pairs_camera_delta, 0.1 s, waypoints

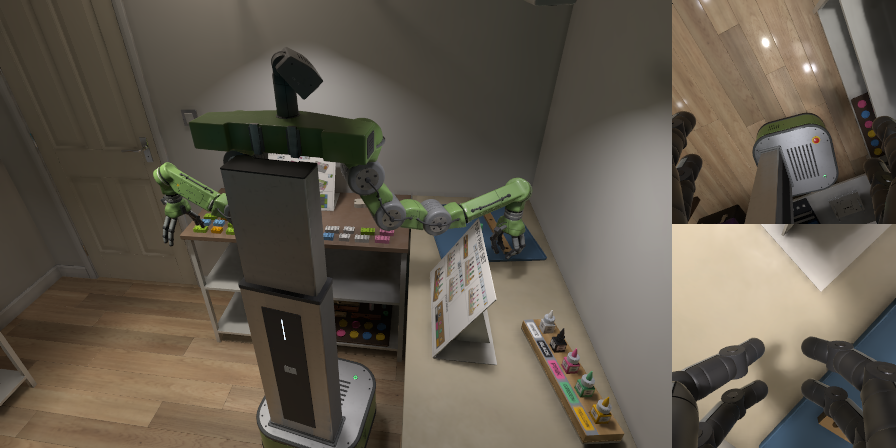R 627 101 1521, 4 85 52, -60 -40 70, 27, tips 19 -21 146, 18 21 147, -18 21 147, -18 -21 147. L -602 34 1637, 5 84 54, 60 -46 66, 126, tips 18 74 147, 18 -74 147, -18 -74 147, -18 74 147. Base. Camera 1061, -5 -84 -54

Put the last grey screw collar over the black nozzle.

R: position x=-33 y=-35 z=+83 rotation rx=-1.2 ry=-28.5 rz=-17.8 grip=-1 index index_x=+0 index_y=+0 index_z=+0 middle middle_x=+0 middle_y=+0 middle_z=+0 ring ring_x=+0 ring_y=+0 ring_z=+0 | L: position x=+0 y=+1 z=+0 rotation rx=+0.0 ry=+0.0 rz=-0.1 | base forward=-1 left=+0 turn_left=+0.0
